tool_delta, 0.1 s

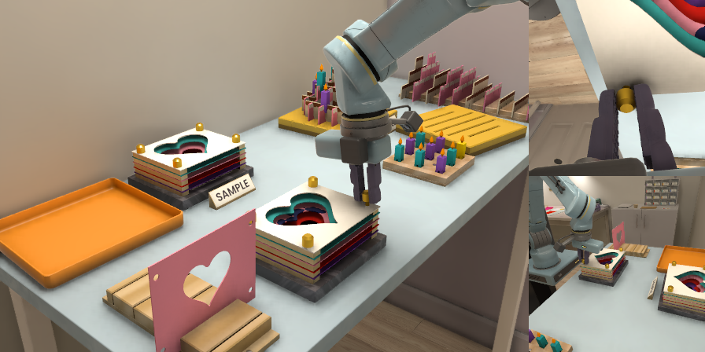R 147 374 733, 12 99 -10, -74 16 65, 14. Base. Camera 1264, -1 42 91, 100 2 0

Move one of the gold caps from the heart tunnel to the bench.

R500499494500500500486
